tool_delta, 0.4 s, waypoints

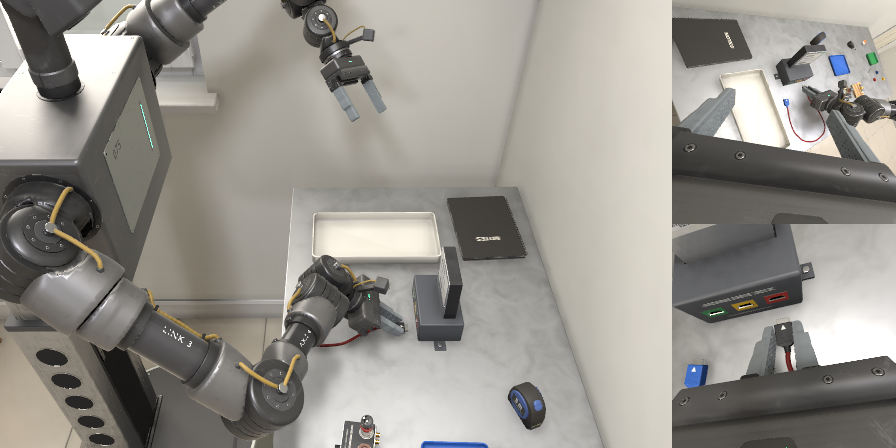R 118 1018 742, 72 70 0, 0 0 -100, 21. L 62 720 1087, 48 63 -61, -53 -35 -78, 110. Camera 1039, 0 70 72, 100 1 0

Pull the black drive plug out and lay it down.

R498500501500500500479 L500501499
